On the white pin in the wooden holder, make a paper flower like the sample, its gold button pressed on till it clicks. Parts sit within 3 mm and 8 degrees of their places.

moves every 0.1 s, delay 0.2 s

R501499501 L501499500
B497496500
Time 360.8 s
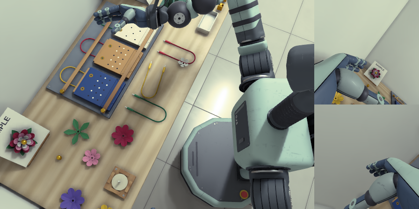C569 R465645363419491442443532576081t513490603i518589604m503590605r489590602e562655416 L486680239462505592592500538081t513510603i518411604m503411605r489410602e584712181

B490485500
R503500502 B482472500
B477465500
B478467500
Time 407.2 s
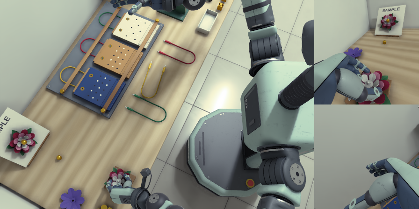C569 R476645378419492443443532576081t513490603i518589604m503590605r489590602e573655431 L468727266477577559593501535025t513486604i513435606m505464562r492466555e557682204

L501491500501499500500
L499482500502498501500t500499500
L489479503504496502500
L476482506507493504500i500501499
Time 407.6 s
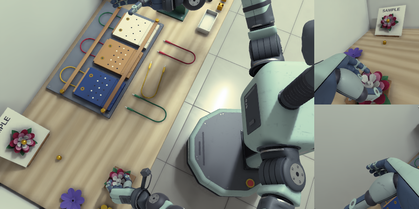C569 R476645378419492443443532576081t513490603i518589604m503590605r489590602e573655431 L468726266476577560593501536024t513486604i513435606m505464562r492466555e557681204

L463491510509492505500
L456500511510491505500t500499500i500501500
L453505512509491504500t500496500i500504500
L453506512508491504500t500499500i500501500e468509526
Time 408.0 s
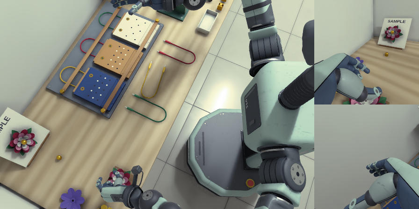C569 R476645378419491443443532576081t513490603i518589604m503590605r489590602e573655431 L458718268468570564590502544023t513486604i513436605m505464562r492466555e552679208

L455508512505492503500t500497500i500503500
L456510511502492501500t499500500i500499500
L459510511499492499500i499500500
L464511510497492498500i500499500
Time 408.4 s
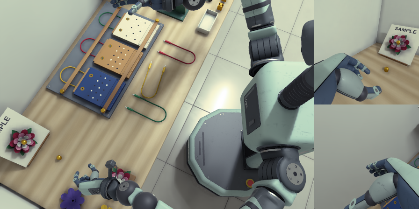C569 R476646378419492443443532576081t513490603i518589604m503590605r489590602e573655431 L438721273456561566584501555020t513483604i513438605m505464562r492466555e539682219

L474509508497494498500i500501500
L483506505498496499500
L492503502
hold
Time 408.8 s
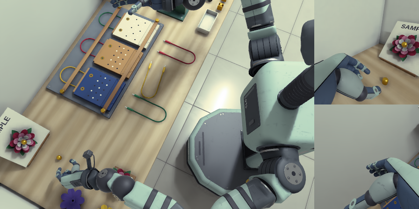C569 R476646379419492443443532576081t513490603i518589604m503590605r489590602e573655431 L422726277451564560578500563020t512483604i513438605m505464562r492466555e528683235

hold
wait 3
L501499499
hold
hold
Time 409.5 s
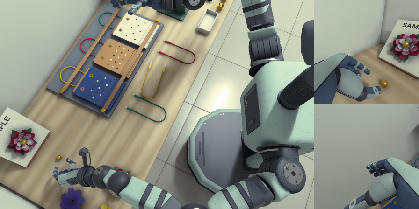C569 R476645379419491443443532576081t513490603i518589604m503590605r489590602e573655431 L420727277450564558577501564020t512483604i513439605m505464562r492466555e526684238

L501499499
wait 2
L496503505
L490507511
L487511516
L487511515
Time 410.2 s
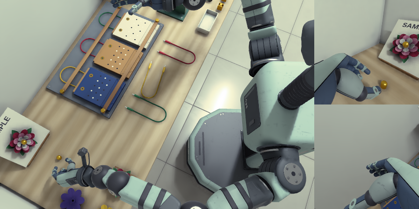C569 R476645378419491443443532576081t513490603i518589604m503590605r489590602e573655431 L418728279450564559577501564020t512483604i513439605m505464562r492466555e525684239

L491510511
L496509506
L499509501
L500509500
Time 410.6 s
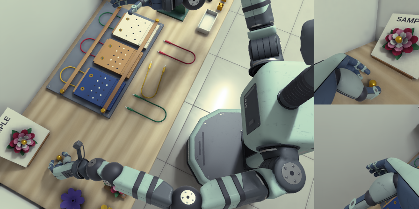C569 R476646379419492443443532576081t513490603i518589604m503590605r489590602e573655431 L413732284451564558577501564020t512483604i513439605m505464562r492466555e522688248

hold
L502502500
hold
Lt500497500i500503500
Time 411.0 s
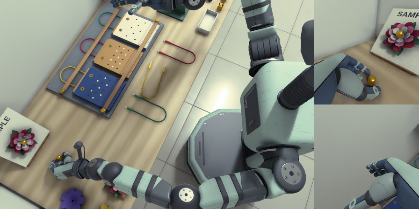C569 R476646379419492443443532576081t513490603i518589604m503590605r489590602e573655431 L412736284451564558577501564020t512483604i513439605m505464562r492466555e521690250

Lt500495500i500505500
hold
Lt500495500i500505500
Lt500496500i500505500
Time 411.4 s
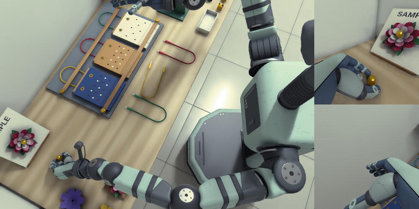C569 R476645379419491443443532576081t513490603i518589604m503590605r489590602e573655431 L413736284450564558577501564015t512480604i513442605m505464562r492466555e521690250

Lt500496500i500505500
Lt500496500i500505500
Lt500496500i500505500
Li500503500
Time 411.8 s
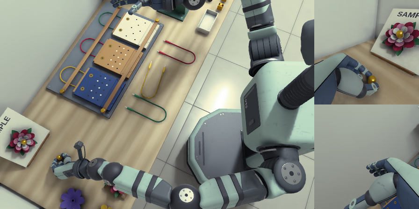C569 R476645379419491443443532576081t513490603i518589604m503590605r489590602e573655431 L413736284450564558577501564008t513475605i513448605m505464562r492466555e521690250

Lt501496499i501504499
Lt501492497i502508497m500500498r500500498
Lt501489496i502511495m500500497
Lr500500497
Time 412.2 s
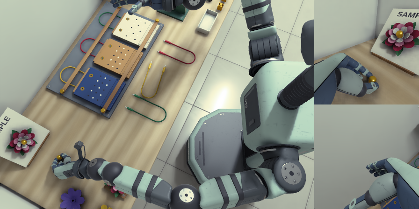C569 R476645379419491443443532576081t513490603i518589604m503590605r489590602e573655431 L413736284450564558577501564005t513474605i513449606m505464562r492466555e521690250

Lt501488497i501511497m500500497
Lr500500498
Li502511497m500500497r500500498
hold
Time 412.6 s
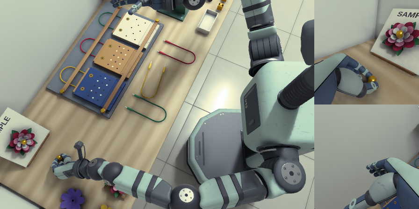C569 R476646379419491443443532576081t513490603i518589604m503590605r489590602e573655431 L413736284450564558577501564004t513473604i513450605m505464558r492466552e521690250

L501493499m500500497r500500498
L501484499
L509475496m500500498r500499498
L523473490500501500500
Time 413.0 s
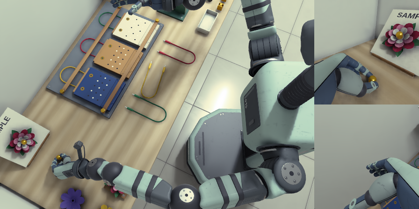C569 R476646379419492443443532576081t513490603i518589604m503590605r489590602e573655431 L413734284450564558577501564004t513473604i514450606m506463555r492466550e521690250

L536475483500502500500e520483455
L545482478500502500500m500499499r500499498
L549487477500502500500
L551491477500502500500
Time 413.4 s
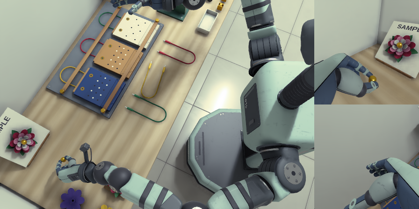C569 R476645379419491443443532576081t513490603i518589604m503590605r489590602e573655431 L423724280451564559578501563004t513473604i514450606m506463554r492465548e526683239

L551493477500502500500
L552495476500502500500
L550497477500503500500
L546500478
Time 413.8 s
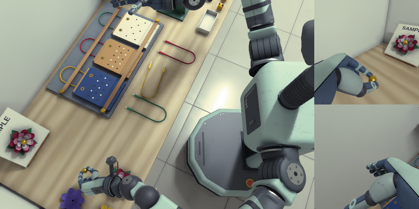C569 R476645378419491443443532576081t513490603i518589604m503590605r489590602e573655431 L444720270452564560579501561005t513473604i514450606m506462553r492464547e540679218

L539502482500502499500
L529502488
L517501493
L507500497
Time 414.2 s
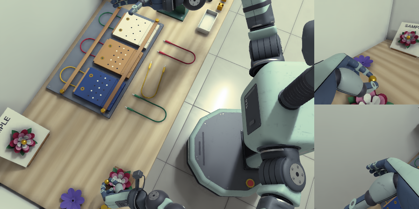C569 R476645378419491443443532576081t513490603i518589604m503590605r489590602e573655431 L462721262454564562581501559005t513473604i514450606m506462553r492464547e556682205

hold
hold
L501499501
L503499501
L510501505
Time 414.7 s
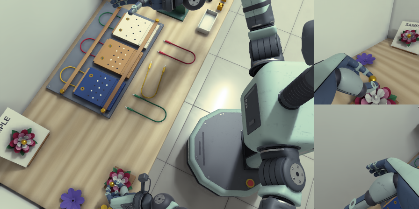C569 R476646378419492443443532576081t513490603i518589604m503590605r489590602e573655431 L465721261455564562581500559005t513473604i514450606m506462553r492464547e560683203

L516503508
L514505507
L508507504
L502508502e498505500
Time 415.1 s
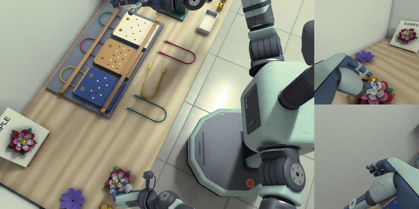C569 R476645378419492443443532576081t513490603i518589604m503590605r489590602e573655431 L469722263455564562581501559005t513473604i514450606m506462553r492464547e561683202

L499507501e498505500
L498505500e496504501
L499504500
L499503500
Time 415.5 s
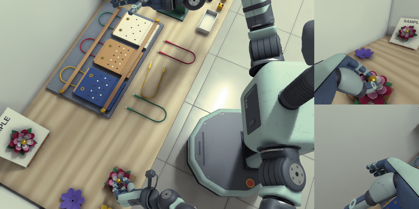C569 R476645378419492443443532576081t513490603i518589604m503590605r489590602e573655431 L469725264455564562581500559005t513473604i514450606m506462553r492464547e561685202

L499502500
L500502500
L502502500
L502501500
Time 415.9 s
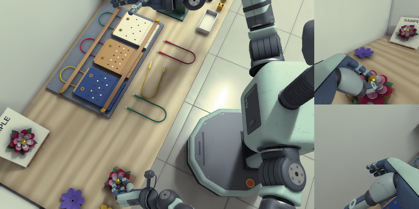C569 R476645378419492443443532576081t513490603i518589604m503590605r489590602e573655431 L469726264455564562581500559005t513473604i514450606m506462553r492464547e560686202

hold
hold
hold
Lt501495499i501506498
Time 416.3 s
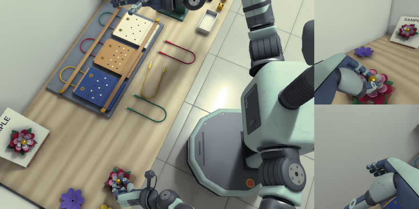C569 R476645378419492443443532576081t513490603i518589604m503590605r489590602e573655431 L469727264455564562581500559005t513473604i514450606m506462553r492464547e560686202

Lt500499500i500501500
Lt500501500i500499500
hold
Lt500501500i500499500
Li500499500
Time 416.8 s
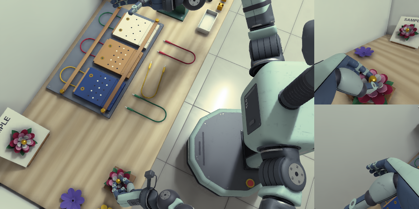C569 R476645378419492443443532576081t513490603i518589604m503590605r489590602e573655431 L469727264455564562581500559007t513475605i514448606m506462553r492464547e560686202

Lt500503500i500497500
hold
Li499497500
hold
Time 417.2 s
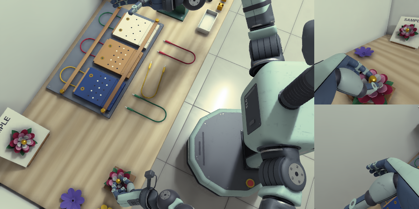C569 R476645378419492443443532576081t513490603i518589604m503590605r489590602e573655431 L469727264455564562581500559009t513476605i514447606m506462553r492464547e560686202

L501496500t499504499i499496499
L501491500499500500500
L501488501496500501500t500502500i500496500m500500501r500501501
L502490502492499503500t500498500i500499500m500501505r500501504
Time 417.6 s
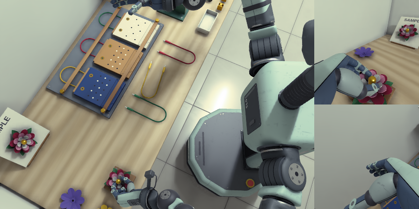C569 R476645378419492443443532576081t513490603i518589604m503590605r489590602e573655431 L469726264455564562581500559013t513479604i513444605m506462553r492464547e560686202

L502493502487498504500i500501501m500501506r500501504
L502494502484498504500t500498500i500502500m500501506r500501505
L502493503483498504500m500500504r500501505
L502493503484498504500
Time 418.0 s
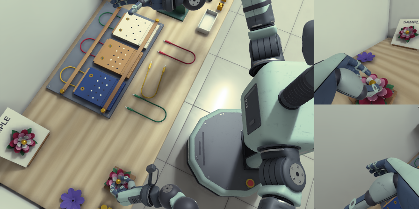C569 R476645378419492443443532576081t513490603i518589604m503590605r489590602e573655431 L469723264451570552580512559013t513478604i513443606m506464558r492465550e558683203

L502494502486498504500m500500502
L502496501490499503500r500500501
L502497501494499502500r500500501
L501498501497500501500
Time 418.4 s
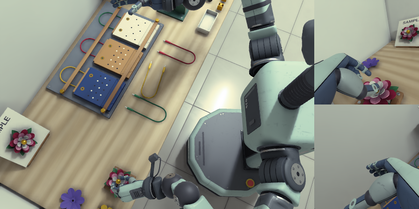C569 R476646379419492443443532576081t513490603i518589604m503590605r489590602e573655431 L469721264446577535577529557012t513478604i513444605m506464562r492466555e553677208

L501499500
hold
hold
hold
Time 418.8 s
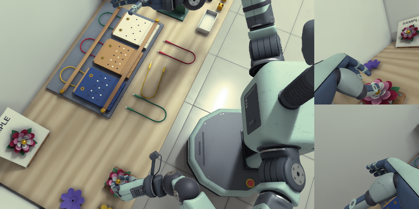C569 R476645378419492443443532576081t513490603i518589604m503590605r489590602e573655431 L469720264445577531577532555012t513478604i513444605m506464562r492466555e551676210

hold
L501500501
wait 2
L501500500
hold
Li500499500
Lt512496501i499490501m499498503r500500501
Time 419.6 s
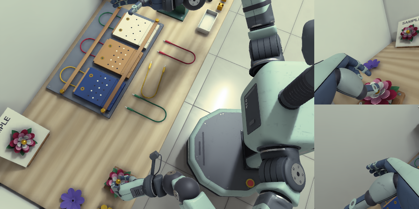C569 R476645378419492443443532576081t513490603i518589604m503590605r489590602e573655431 L469721264445577531577532555012t513478604i513444605m506464562r492466555e551676210

Lt532480493i499469498m498490527r500501513
Lt541464481i502452488m496455543r497479540
Lt530452468i508450478m497418524r494436539
Lt503451462i508468481m500418495r494418515
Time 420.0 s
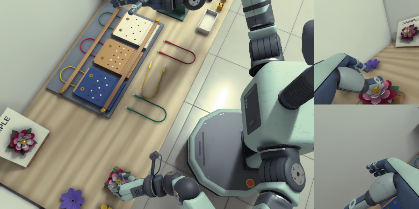C569 R476645378419492443443532576081t513490603i518589604m503590605r489590602e573655431 L469721264445577531577532555013t535468603i512424606m504461579r492468564e551676210

Lt489466474i507486489m502450480r497435490
Lt491485488i504495495m502490493
Lt496498499i499506506m500505504
Lt498512508i493531520m499536517r500516509
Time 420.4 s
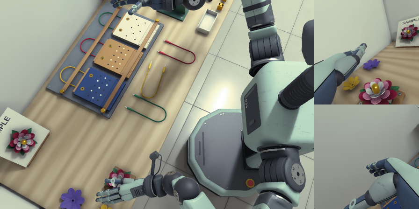C569 R476645378419492443443532576081t513490603i518589604m503590605r489590602e573655431 L469721264445577531577532555024t550415564i521383585m503374589r486386590e551676210

Lt492524511i492558523m500572501r503559511
Lt482534507i496566512m502577471r505580482
Lt474536497i499545502m503550461r505562460
Lt480526495m502516473r503526460
